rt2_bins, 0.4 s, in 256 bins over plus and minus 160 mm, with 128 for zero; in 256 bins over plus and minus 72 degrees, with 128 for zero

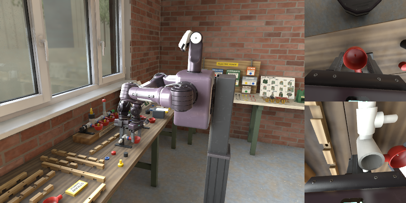R 550 -123 46, 0 26 -97, -100 0 1, 0. L 436 -120 50, 0 0 -100, 26 96 0, 58. Base. Camera -91 1122 692, 31 -91 -27, -95 -32 2

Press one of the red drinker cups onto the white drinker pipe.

0 121 128 128 128 128 128 255 135 128 128 128 128 128 142 128 128 128
